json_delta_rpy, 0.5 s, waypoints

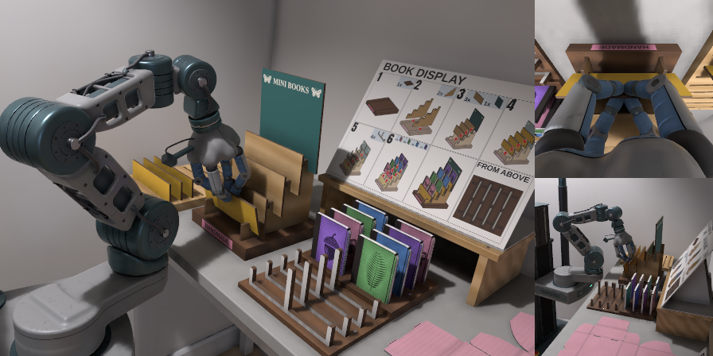R 411 102 109, 35 5 -94, 56 79 25, 6, tips 0 -13 156, 12 0 156, 0 12 156, -12 0 156. Base. Camera 2 -690 492, 50 79 -36, 86 -51 8

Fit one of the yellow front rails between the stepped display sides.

{"arm": {"position": {"x": 0.5, "y": -0.2, "z": -1.8}, "rotation": {"roll": 0.1, "pitch": -1.6, "yaw": 0.0}, "grip": 0.15, "thumb": {"thumb_x": 0.0, "thumb_y": -10.1, "thumb_z": 0.3}, "index": {"index_x": 10.2, "index_y": 0.0, "index_z": 0.4}, "middle": {"middle_x": 0.0, "middle_y": 10.2, "middle_z": 0.5}, "ring": {"ring_x": -10.2, "ring_y": 0.0, "ring_z": 0.5}}}
